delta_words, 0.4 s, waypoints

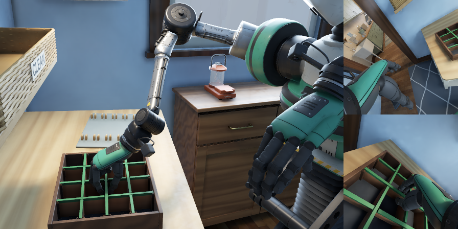R -154 528 730, -7 100 0, -97 -7 -22, 4, tips 15 36 124, 23 55 126, 5 55 126, -10 43 56, -22 42 51. L 186 277 441, 0 100 1, 87 0 49, 96, tips 15 12 123, 21 -106 124, 4 -106 125, -13 -107 122, -28 -104 102. Camera 569, 2 38 92, 100 -4 0

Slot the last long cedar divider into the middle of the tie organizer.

R up 37 away 1 open 9t500495500i500507500m500506500r500499503l500498503 L right 0
